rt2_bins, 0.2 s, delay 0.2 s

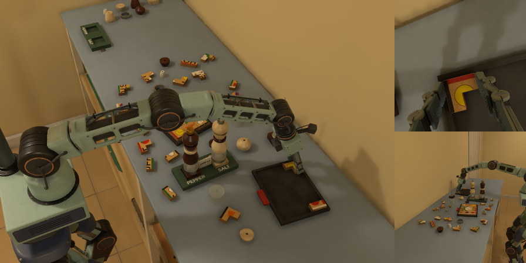R 803 -171 42, 35 -5 -94, -12 -99 0, 51. Base. Camera 96 -846 1135, 30 63 -72, 90 -43 0

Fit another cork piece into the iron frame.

0 128 128 129 128 128 128 134 128 128 128
